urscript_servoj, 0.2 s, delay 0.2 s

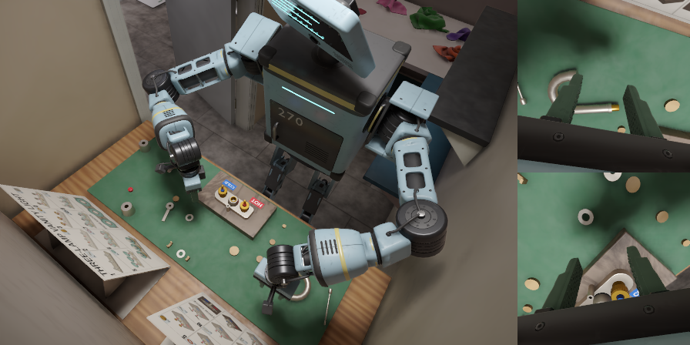R joints 74 46 -72 113 72 -95 100, 411 -208 141, 0 0 -100, -59 -80 0, 54. L joints 110 30 -118 85 99 -67 -125, 522 186 143, 0 0 -100, 4 -100 0, 50. Torso joints 498. Base. Camera 785 244 1058, -51 -29 -81, -57 82 7
servoj([1.2979, 0.7999, -1.2493, 1.9788, 1.2487, -1.6605, 1.7449]) # right
rq_move(130) # right
servoj([1.9209, 0.5165, -2.0553, 1.4889, 1.7323, -1.1621, -2.1877]) # left
rq_move(140) # left
set_torso([0.498])
set_base([0.000, 0.000, 0.0000])

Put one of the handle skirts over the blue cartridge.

servoj([1.3083, 0.8611, -1.2541, 1.7117, 1.2607, -1.5556, 1.4395]) # right
servoj([1.9184, 0.5153, -2.0558, 1.4864, 1.7329, -1.1616, -2.1891]) # left
set_base([0.000, 0.000, -0.0001])
